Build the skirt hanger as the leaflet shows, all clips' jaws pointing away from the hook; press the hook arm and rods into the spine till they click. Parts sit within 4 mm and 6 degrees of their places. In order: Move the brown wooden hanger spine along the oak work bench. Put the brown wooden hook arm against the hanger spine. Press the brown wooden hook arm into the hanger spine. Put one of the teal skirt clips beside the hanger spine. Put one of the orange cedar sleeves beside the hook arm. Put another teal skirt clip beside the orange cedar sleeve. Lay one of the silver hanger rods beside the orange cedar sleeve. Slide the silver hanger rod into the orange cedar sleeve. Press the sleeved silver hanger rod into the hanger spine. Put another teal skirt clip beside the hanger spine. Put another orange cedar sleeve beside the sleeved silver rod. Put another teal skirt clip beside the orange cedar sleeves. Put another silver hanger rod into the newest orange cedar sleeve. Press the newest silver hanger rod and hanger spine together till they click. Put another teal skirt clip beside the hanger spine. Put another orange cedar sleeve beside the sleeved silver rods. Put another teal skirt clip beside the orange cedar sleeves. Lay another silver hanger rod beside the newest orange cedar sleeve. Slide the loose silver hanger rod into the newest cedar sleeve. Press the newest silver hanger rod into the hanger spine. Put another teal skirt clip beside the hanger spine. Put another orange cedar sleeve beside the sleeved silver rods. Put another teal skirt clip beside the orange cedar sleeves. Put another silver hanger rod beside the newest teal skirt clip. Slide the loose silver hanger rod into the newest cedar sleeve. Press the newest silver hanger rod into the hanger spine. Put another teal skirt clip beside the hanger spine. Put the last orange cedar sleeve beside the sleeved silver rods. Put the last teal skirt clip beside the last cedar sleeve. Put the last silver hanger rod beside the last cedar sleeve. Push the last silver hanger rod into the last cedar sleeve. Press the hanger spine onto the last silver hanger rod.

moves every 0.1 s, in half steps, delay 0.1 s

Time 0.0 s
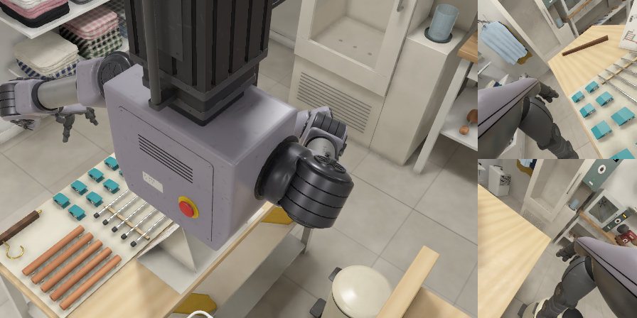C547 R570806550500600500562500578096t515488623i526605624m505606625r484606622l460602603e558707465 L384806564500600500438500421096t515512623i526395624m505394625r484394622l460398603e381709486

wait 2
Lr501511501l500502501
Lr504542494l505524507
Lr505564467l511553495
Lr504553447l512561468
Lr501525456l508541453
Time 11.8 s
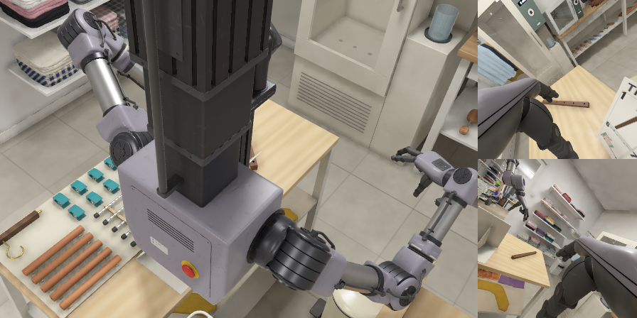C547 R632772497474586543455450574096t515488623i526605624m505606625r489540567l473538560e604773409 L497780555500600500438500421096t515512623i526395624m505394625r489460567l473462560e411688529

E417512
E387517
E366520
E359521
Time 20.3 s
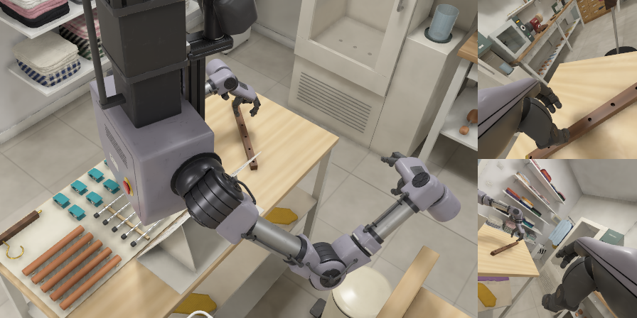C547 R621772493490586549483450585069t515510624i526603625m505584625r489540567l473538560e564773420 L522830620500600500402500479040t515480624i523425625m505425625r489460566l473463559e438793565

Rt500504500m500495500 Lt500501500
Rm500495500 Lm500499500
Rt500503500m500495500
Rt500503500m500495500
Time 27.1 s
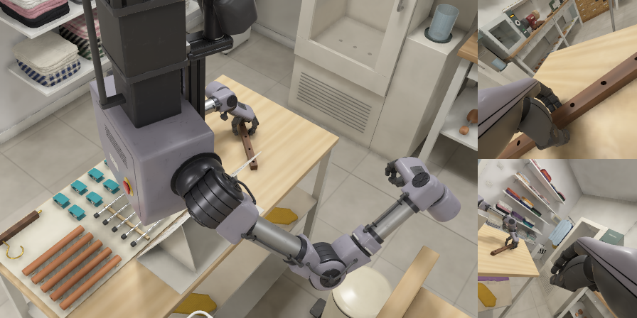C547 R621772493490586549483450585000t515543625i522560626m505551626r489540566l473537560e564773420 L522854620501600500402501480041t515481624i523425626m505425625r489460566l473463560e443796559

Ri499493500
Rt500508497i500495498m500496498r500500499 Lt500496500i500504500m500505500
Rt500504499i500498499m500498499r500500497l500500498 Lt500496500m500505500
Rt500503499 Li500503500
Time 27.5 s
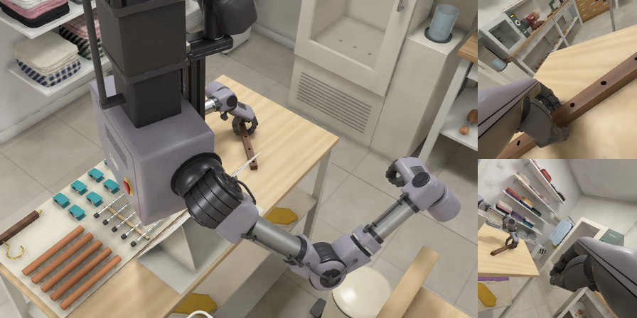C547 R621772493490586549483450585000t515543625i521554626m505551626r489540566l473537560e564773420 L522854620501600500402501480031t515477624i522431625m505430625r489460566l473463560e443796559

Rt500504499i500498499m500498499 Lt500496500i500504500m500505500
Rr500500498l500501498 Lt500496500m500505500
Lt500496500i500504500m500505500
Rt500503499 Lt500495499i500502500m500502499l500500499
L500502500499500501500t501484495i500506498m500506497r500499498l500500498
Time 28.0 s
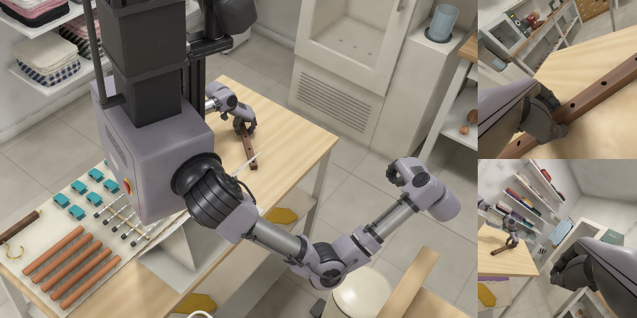C547 R621772493490586549483450585000t515544625i521555626m505551625r489540562l473538556e564773420 L522854620501600500402501480022t515473625i522436625m505436626r489460566l473463560e443796559

Rr500500501 Lt503474490i499511496m500511494r500500497l500500497
L500480500t503473489i499513495m500512494
L500448500t503473490i499514496m500514495r500500497l500500497
L499434501500494500500r500500497
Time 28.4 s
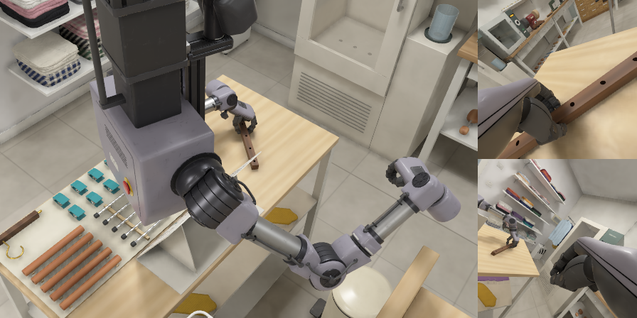C547 R621772493490586549483450585000t515544624i521555626m505551625r489540563l473538556e564773421 L522851620500600499402500480019t515470624i522436625m505436625r489460563l473463557e442796559

L496438496500482500500l500500498
L494454491500472500500i499514495m500514494r500500497l500500498
L493476490500468500500
L493490490500466500500r500499497l500499498
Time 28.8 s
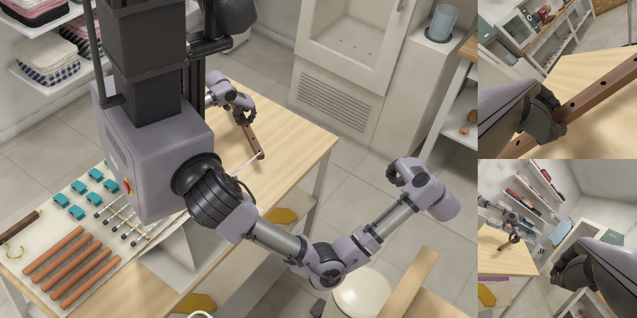C547 R620772493490586549483450585000t515544624i521555626m505551625r489540563l473538556e564773420 L521839618500600500407500462019t515471624i522436625m505436625r489460559l473463554e438797557

L493494490500464500500
L493498490500464500500
L493498490500464500500r500499499l500499498
L493500490500464500500
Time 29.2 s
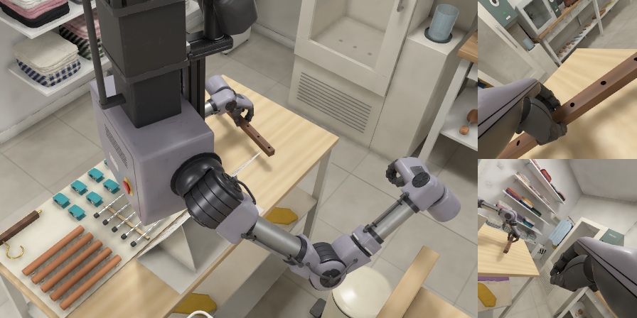C547 R621772493490586549483450585000t515544624i521555626m505551625r489540563l473538556e564773420 L519838616500600499419500441019t515471624i522436625m505436625r488459557l473462553e438799552

L495500489500466500500
L495498489501466501500r500499499l500499499
L493498490501466501500
L492500489500464500500
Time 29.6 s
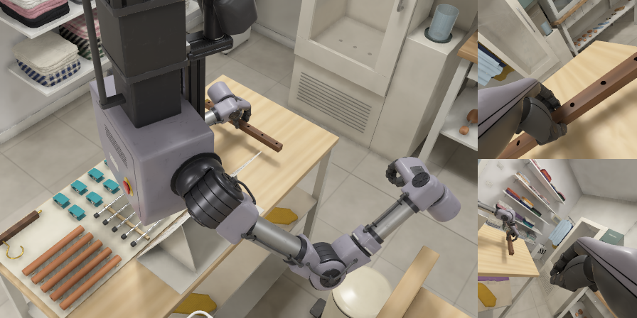C547 R621772493490586549483450585000t515544624i521555626m505551625r489540563l473538556e564773420 L518838614501600500438500421019t515471624i522436625m505436625r488458556l472460551e440802544

L492500489500464500500
L494500491500474500500
hold
L500500503501498501500
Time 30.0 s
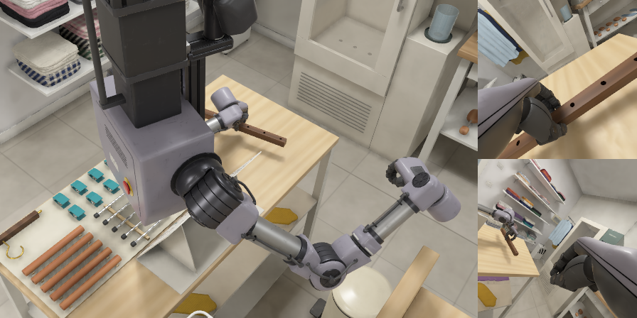C547 R621772493490586549483450585000t515544624i521555626m505551625r489540563l473538556e564773420 L517838612501600500457500410019t515471624i522436625m505436625r488457556l472460551e444803538

hold
hold
L500498500
L500498500
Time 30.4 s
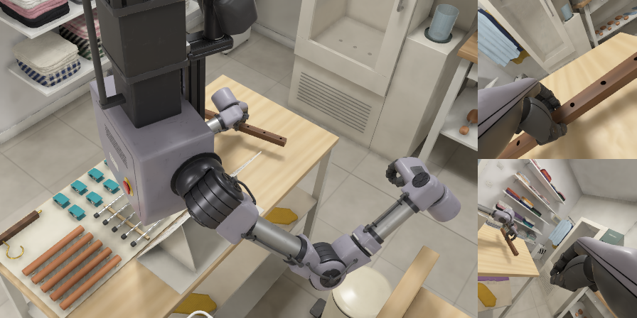C547 R621772493490586549483450585000t515544624i521555626m505551625r489540563l473538556e564773420 L517838612500600500457500410019t515471624i522436625m505436625r488457556l472460551e444803538

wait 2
L497500497500492500500
L496500493500478500500
L493500490500470500500
L495498489500466500500
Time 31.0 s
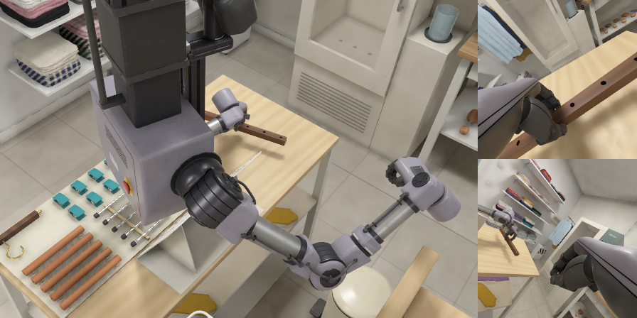C547 R620772494490586549483450585000t515544624i521555626m505551625r489540563l473538556e564773421 L516838612500600500464500407019t515471624i522436625m505436625r488457556l472460551e445803536

L493498490500466500500
L494498491501466499500
L494500491501468499500
L493500490500468500500
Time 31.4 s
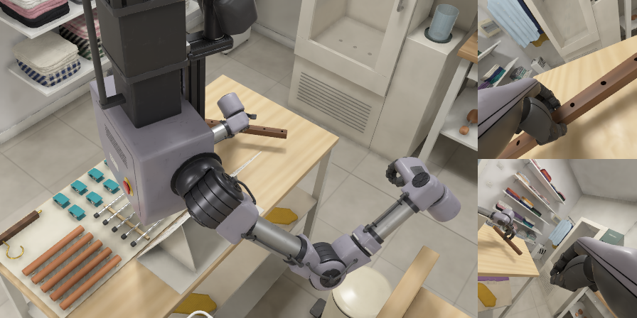C547 R621772493490586549483450585000t515544624i521555626m505551625r489540563l473538556e564773420 L514838609501600501489501401019t515471624i522436625m505436625r488457556l472460551e450804532

L493500490500468500500
L494500491501468501500
L493502490500468500500
L493504490500468500500
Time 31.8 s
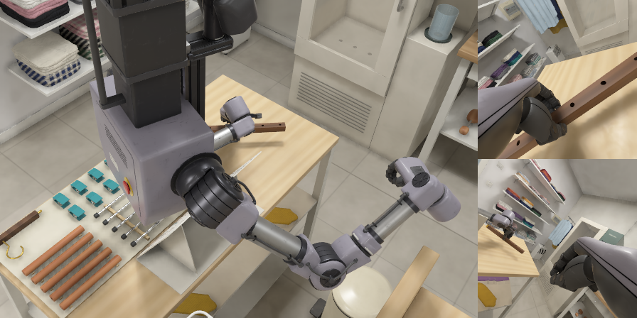C547 R620772493490586549483450585000t515544624i521555626m505551625r489540563l473538556e564773421 L513838607501600501514501401019t515471624i522436625m505436625r488457556l472460551e454803529

L493510490499468501500
L494516491500468500500
L496532493500474500500
L496556496500484500500
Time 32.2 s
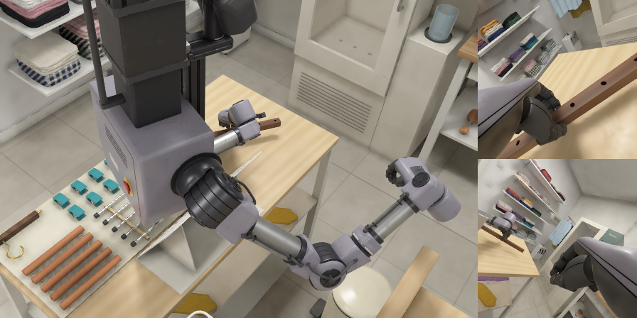C547 R621772493490586549483450585000t515544624i521555626m505551625r489540563l473538556e564773420 L511841605501600502538501408019t515471624i522436625m505436625r488457556l472460551e459802528

L496552499500492500500
L497522500
L501502501t504474490
hold
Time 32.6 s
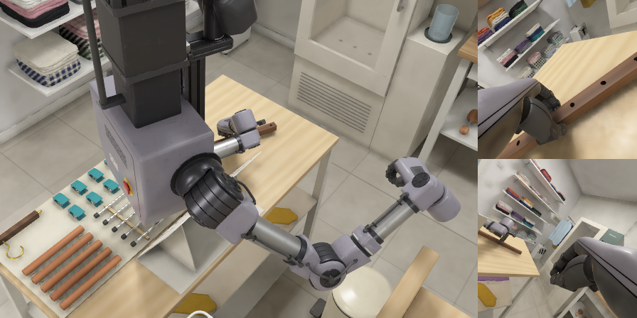C547 R620772493490586549483450585000t515544624i521555626m505551625r489540563l473538556e564773420 L511850604501600501546501411019t515471624i522436625m505436625r488457556l472460551e459802528

hold
hold
hold
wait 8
L499510501501500501500
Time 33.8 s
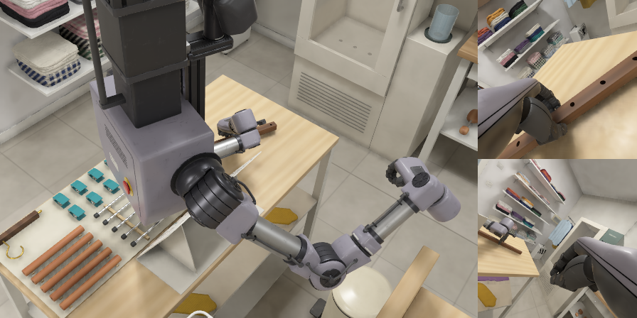C547 R621772493490586549483450585000t515544624i521555626m505551625r489540563l473538556e564773420 L511850604501600501546501411019t515471624i522436625m505437625r488457556l472460551e459802528

L496518501
L496520501
L499516501
L501508501
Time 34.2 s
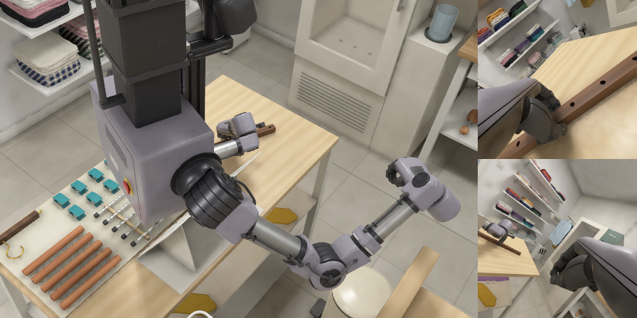C547 R620772493490586549483450585000t515544624i521555626m505551625r489540563l473538556e564773420 L510854604500600502546502411019t515471624i522436625m505437625r488457556l472460551e459802528

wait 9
L500502500t502484495i499509497m500509496
Lt500497500i500501500m500502500
Lt500501500i500499500m500499500
hold
Lt500500499i500499500m500499500
Lt500501500i500499500m500499500
Lt500504500i500496500m500496500
Lt500508501i501492500m500491500r500501504l500501503
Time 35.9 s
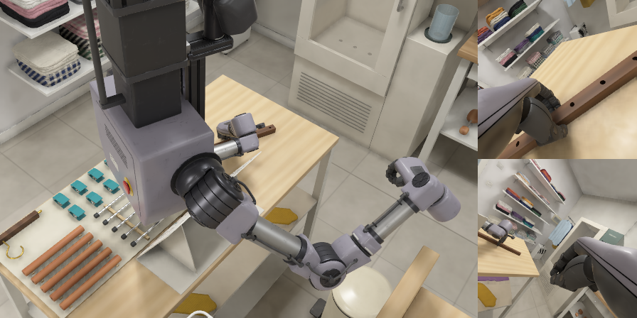C547 R621772494490586549483450585000t515544624i521555626m505551625r489540563l473538556e564773420 L510854605500600502546502411023t515473624i522434625m505435626r488457556l472460551e459802529

Lt500511500i501491500m500491500r500501505l500501504
Lt500511500r500501505l500501504
Lt500510500r500501506l500501505
Lr500501505l500501504
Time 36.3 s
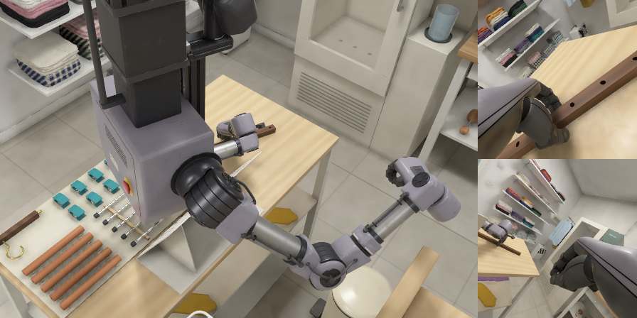C547 R621772494490586549483450585000t515544624i521555626m505551625r489540563l473538556e564773420 L510854605500600502546502411041t515482624i523425625m505426626r488459560l473461554e459802529

L501492499r500501504l500501504
L500468497t500502501
L496444499t500496500r500500501
L486430497501504496500t500495500
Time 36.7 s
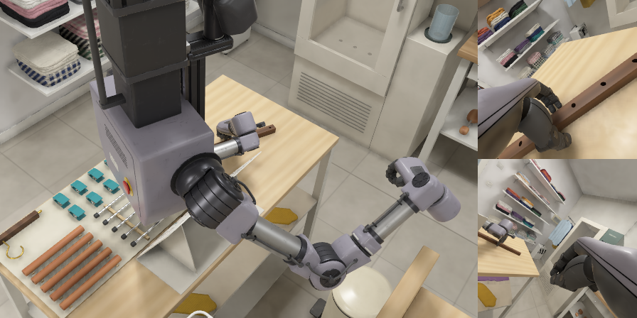C547 R621772493490586549483450585000t515544624i521555626m505551625r489540563l473538556e564773420 L510851604500600502546502411048t515488624i523425625m505425626r489460565l473462559e459802528

L469434494503506489500t500495500
L445462486506510480500t500497500
L431488483507514476500
L425500480508516473500
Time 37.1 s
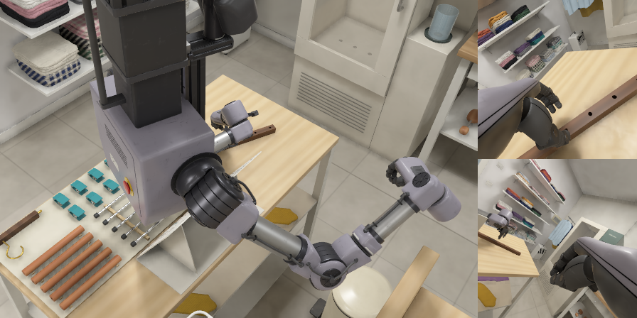C547 R621772494490586549483450585000t515544624i521555626m505551625r489540563l473538556e564773421 L502838602512599505540500408042t515482624i523425625m505425626r489460566l473462559e442805523

L441500485507512476500
L468500492504506487500
L493500498
hold
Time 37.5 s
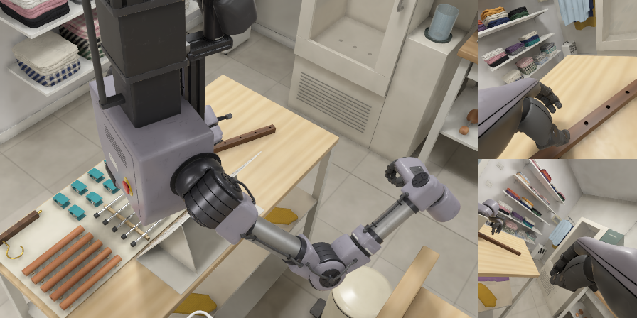C547 R620772493490586549483450585000t515544624i521555626m505551625r489540563l473538556e564773421 L492838600525597508533500406042t515482624i523425625m505425626r489460566l473462559e427804520

hold
hold
hold
hold
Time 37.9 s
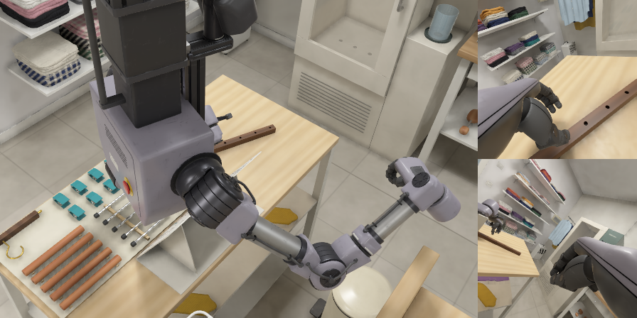C547 R620772493490586549483450585000t515544624i521555626m505551625r489540563l473538556e564773420 L492838600525597508533499406042t515482624i523425625m505425626r489460566l473462559e427804520

B497499503
B489498510
B480498520
B470497529
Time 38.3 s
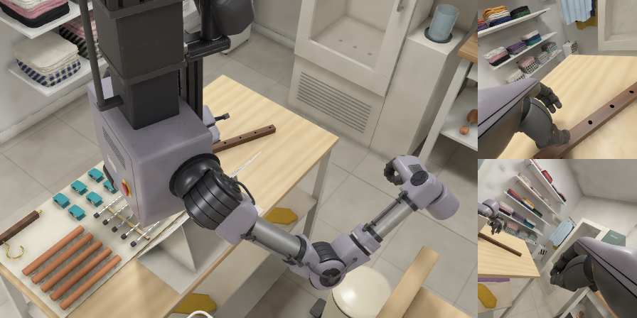C547 R618771495489586549481450584000t515544624i521555626m505551625r489540563l473538556e563773420 L488838598525597509535499406042t515482624i523425625m505425626r489460566l473462559e425804518

B461495537
B453494545
B448493551
B442491557
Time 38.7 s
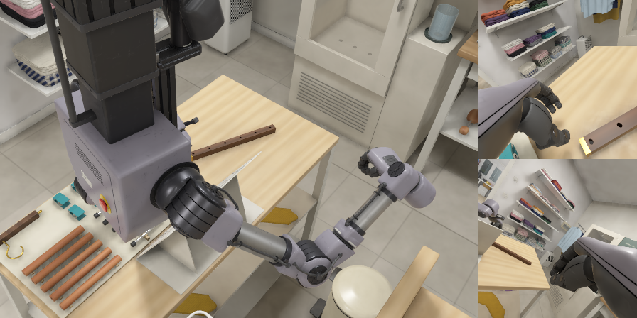C547 R599772502483587547471450581000t515544624i521555626m505551625r489540563l473538556e555773422 L457838589523597511547499411042t515482624i523425625m505425626r489460566l473462559e407804504

B438491560
B434490563
B433490565
B433489566
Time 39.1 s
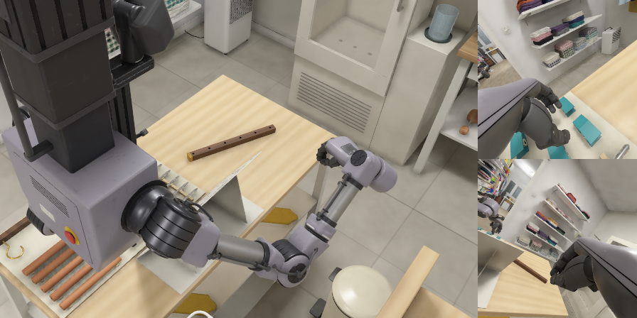C547 R569772509474587543456450575000t515544624i521555626m505551625r489540563l473538556e542773422 L414838568521597516562499422042t515482624i523425625m505425626r489460566l473462559e380804475

B435490564
B438491560
B441491557
B448492551
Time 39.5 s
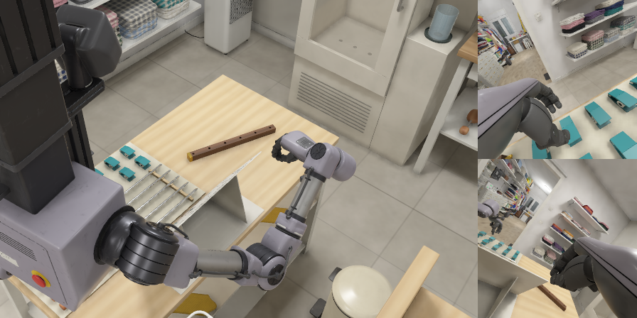C547 R538772510466587537442450565000t515544624i521555626m505551625r489540563l473538556e527773419 L374838537518597519576499435042t515482624i523425625m505425626r489460566l473462559e359804439

B455494544
B461495538
B470497530
B480498520
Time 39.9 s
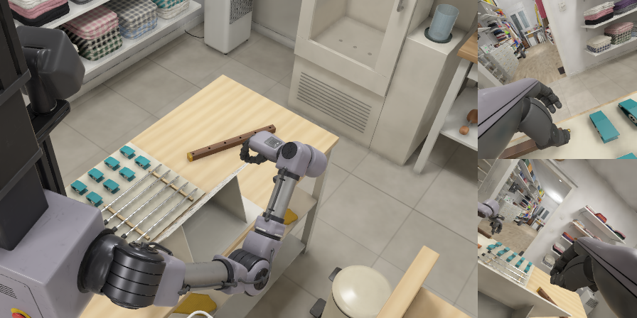C547 R517772506462587532435450557000t515544624i521555626m505551625r489540563l473538556e518773415 L351838512515597522584499446042t515482624i523425625m505425626r489460566l473462559e348804411

B489499511
hold
hold
hold
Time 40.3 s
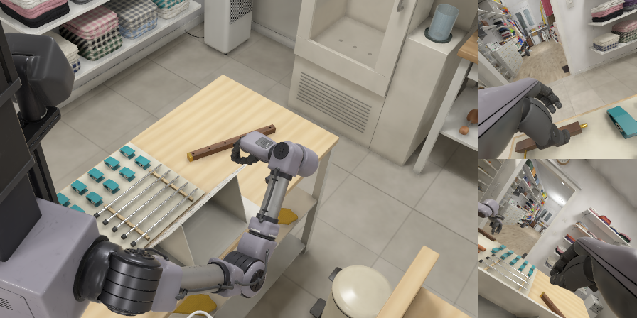C547 R513772506461586532433450555000t515544624i521555626m505551625r489540563l473538556e515773414 L346838507514597522586499448042t515482624i523425625m505425626r489460566l473462559e346804404

hold
hold
hold
L482500477509506493500t500498500i500502500m500503500
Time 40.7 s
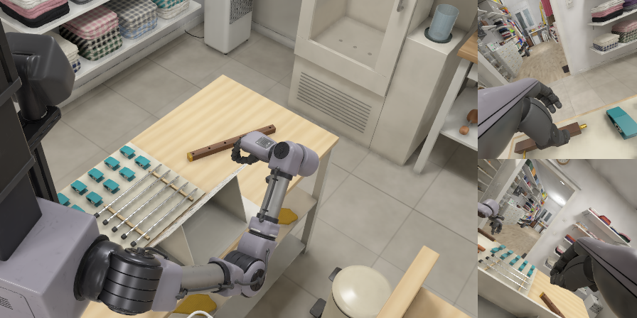C547 R513772506461586532433450555000t515544624i521555626m505551625r489540563l473538556e515773414 L346838507514597522586499448042t515482624i523425625m505425626r489460566l473462559e346804404

L462502451517510489500t500499500i500501500m500501500
L453502438521512488500t500492499i500504500m500504499r500500499
L457504443521512486500t500499500i500501500m500502500r500501500
L468516456519510486500t500499500i500501500
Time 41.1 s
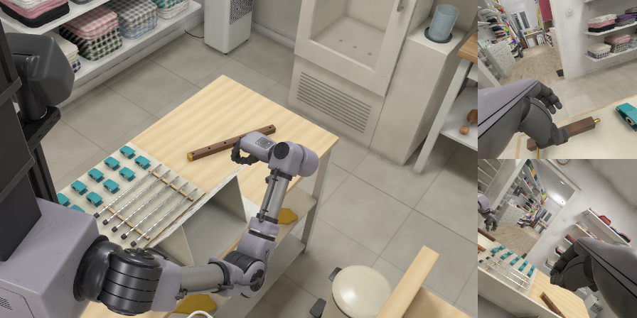C547 R512772506461586531433450555000t515544624i521555626m505551625r489540563l473538556e515773414 L339838497523592533582500442036t515478624i523427625m505428625r489460565l473462559e331799390

L475526466515510489500t501490498i500506499m500506499r500500499l500500499
L486520479507506493500t500499500i500501500m500501500r500500501l500500501
Lt500495499i500503499m500503499r500499500l500501500
Lt499505501i500498500m500497500r500500501l500500501
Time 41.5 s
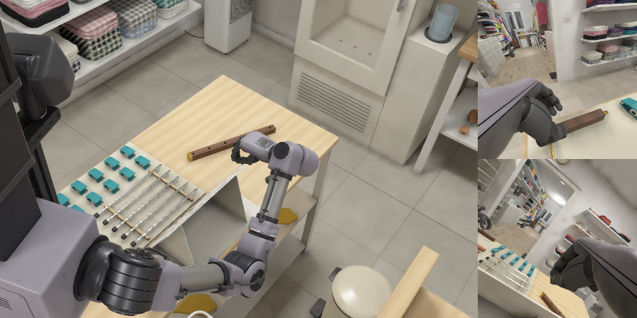C547 R512772506461586532433450555000t515544624i521555626m505551625r489540563l473538556e515773414 L335842491531587539578500438027t516473623i523430625m505431625r489460566l473462559e316789380

hold
Li500499501m500498501
hold
hold
hold
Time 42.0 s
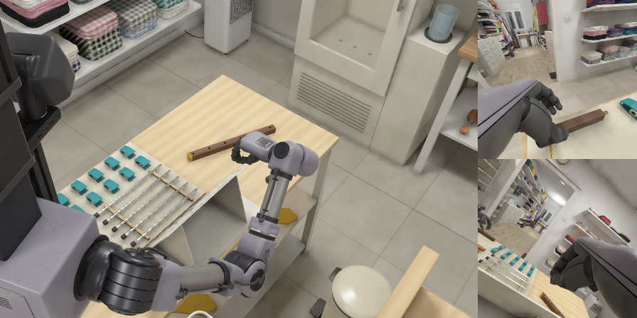C547 R513772506461586532433450555000t515544624i521555626m505551625r489540563l473538556e515773414 L335842491531587539578500438033t515477624i523429626m505429626r489460566l473462560e316789380

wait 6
L509518507
L519536514
L522542518
L515538517
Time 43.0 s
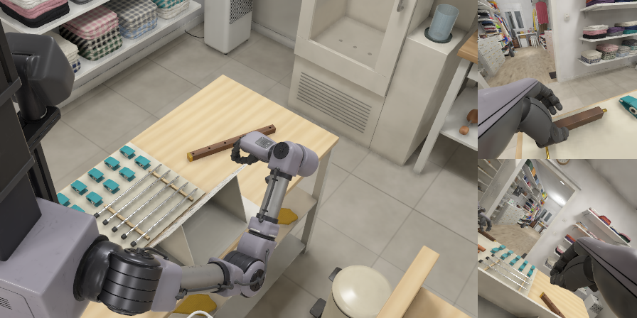C547 R512772506461586532433450555000t515544624i521555626m505551625r489540563l473538556e515773414 L337846493531587539578500438033t515477624i523429626m505429626r489460566l473462560e321792381

L507522509
hold
hold
Lm500499500
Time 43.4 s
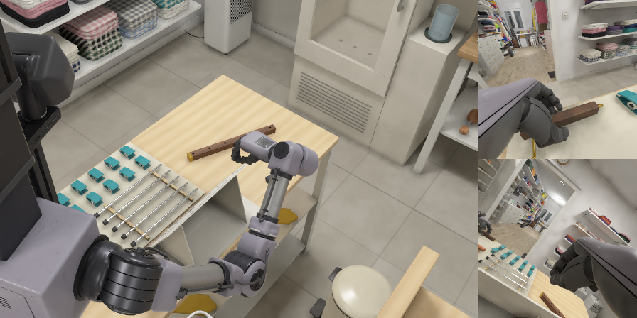C547 R513772506461586532433450555000t515544624i521555626m505551625r489540563l473538556e515773414 L339851495531587539578500438033t515477624i523429626m505429625r489460566l473462560e325794383

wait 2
L500502500t500499500i500501500
Lt500496500i500505500m500504500
Lt500495500i499506500
Li499506500
Lt500496500i499506500m500505500
L502502498500500498500t500496500i499506500m500505500
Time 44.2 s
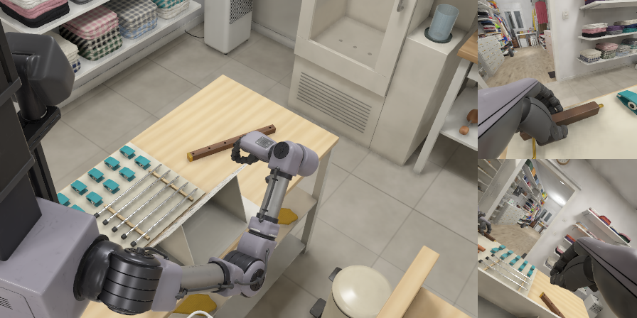C547 R512772506461586532433450555000t515544624i521555626m505551625r489540563l473538556e515773414 L339851496531587539578500438025t515473624i522435626m505431625r489460566l473462560e325794383

Lt500496500i499506500m500505500
Lt500496500i499507500m500506500
Lt500501500i500501499m500506500
Lm500506500
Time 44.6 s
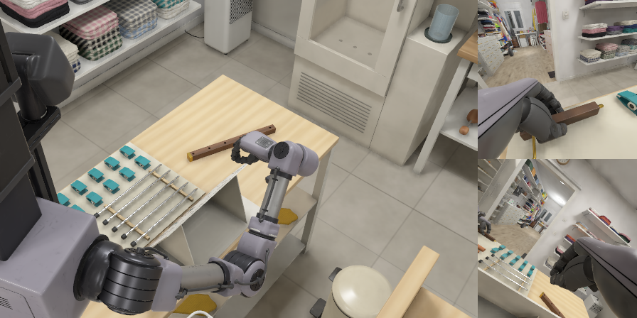C547 R512772506461586532433450555000t515544624i521555626m505551625r489540563l473538556e515773414 L339851496531587539578500438017t515470625i522440627m505435626r489460566l473462560e325794383

Lm500506500
Lm500507499
Lm500507499
Lm500508499
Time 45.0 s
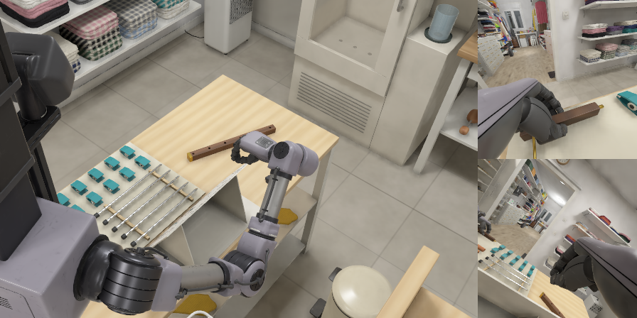C547 R512772506461586532433450555000t515544624i521555626m505551625r489540563l473538556e515773414 L339851496531587539578500438017t515472624i522440625m505438626r489460566l473462560e325794383

Lt501490498i500504499m500505498l500500499
Lt502477492i499510496m500511494r500500497l500500497
L504504498t504466486i499515494m500516491
L502484498t504467485i499516493m500517490r500500497
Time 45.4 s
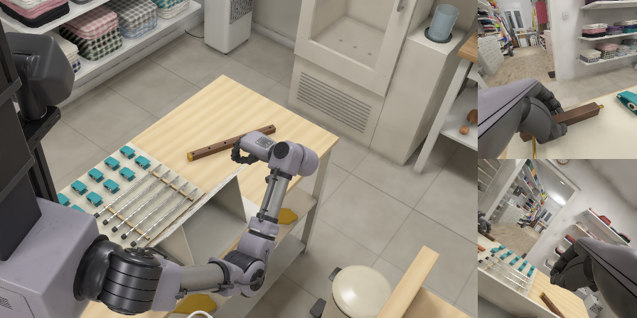C547 R512772506461586532433450555000t515544624i521555626m505551625r489540563l473538556e515773414 L339851496531587539578500438013t515469624i522441625m505441626r489460566l473462559e325794383

L500456500500500500500m500518491r500500497l500500498
L505434510500504506500t504472489i499514495m500515492r500500497l500500498
L512428521497510514500t503477492i499512496m500513494l500500498
L519438533496514520500t504473490i499514495m500515493r500500497l500500498
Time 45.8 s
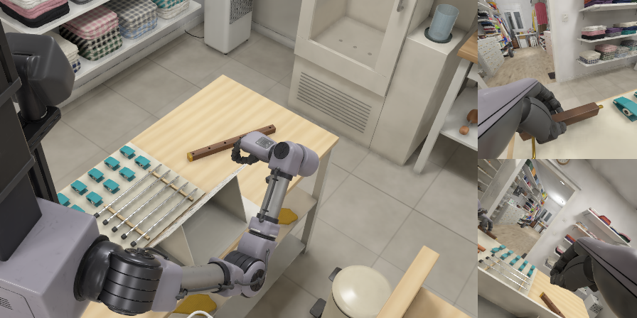C547 R512772506461586532433450555000t515544624i521555626m505551625r489540563l473538556e515773414 L339843496530587539578501437012t514468624i522441625m505441625r489460561l473462556e323794383

L523456538496516526500t504470487i499516494m500516492l500499498
L523468540496518528500t504467485i499517493m500517491r500499497l500499498
L525470540496520528500l500499498
L523468540496520528500l500499498
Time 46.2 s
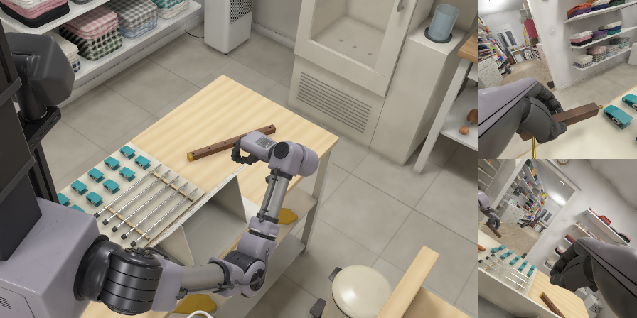C547 R513772506461586532433450555000t515544624i521555626m505551625r489540563l473538556e515773414 L343832503518593533568512428012t514468624i521441625m505441626r489460558l473462553e331799391

L523470540496518528500t505468486r500499499
L525472540496518528500
L525470540494520529500
L525470540494520529500r500499499l500499499
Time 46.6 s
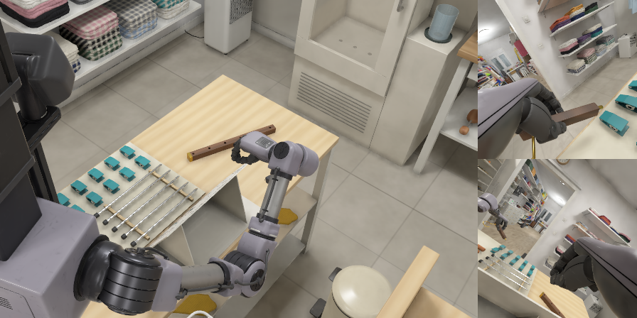C547 R513772506461586532433450555000t515544624i521555626m505551625r489540563l473538556e515773414 L348826512502596528553523418012t514468624i521441625m505441626r488458557l472461551e342803400

L523470540496520528500
L523472538496518526500
L523472538496518526500
L525470540496520528500
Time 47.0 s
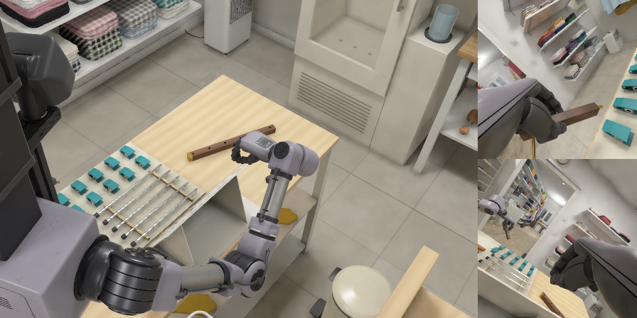C547 R513772506461586532433450555000t515544624i521555626m505551625r489540563l473538556e515773414 L352819521485596525534529411012t515468624i522441625m505441626r488457556l472460551e353805411

L525472538496520528500
L518480527498512520500
hold
L500500500500502500500
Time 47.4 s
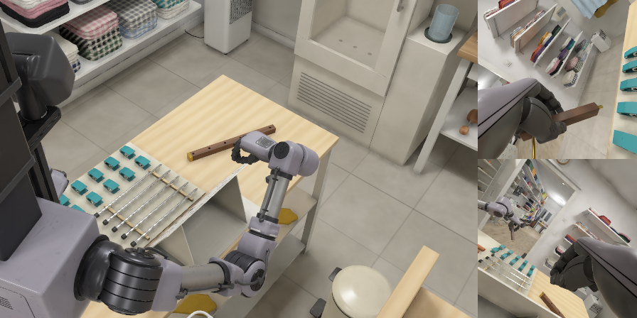C547 R513772506461586532433450555000t515544624i521555626m505551625r489540563l473538556e515773414 L357813529470592525517531406012t515468624i522441625m505441626r488457556l472460551e361805419

hold
L498500502500500500500
hold
L500498500
